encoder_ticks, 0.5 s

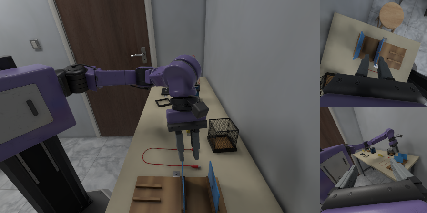R joints 149 104 43 132 2 -68 133, 352 -173 301, 2 100 -7, 100 -3 -4, 94. L joints 77 54 117 90 54 105 -47, 594 265 138, 23 -25 -94, -73 -68 0, 28. Torso joints 663. Base. Camera 749 7 444, -60 65 -47, 76 64 -9
3739,3233,2539,3552,2067,1270,3562,94,2919,2665,3379,3070,2660,3240,1514,28,663,0,0,2048

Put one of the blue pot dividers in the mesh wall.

3740,3232,2540,3552,2068,1270,3564,94,2923,2637,3360,3066,2681,3230,1455,28,662,0,0,2048
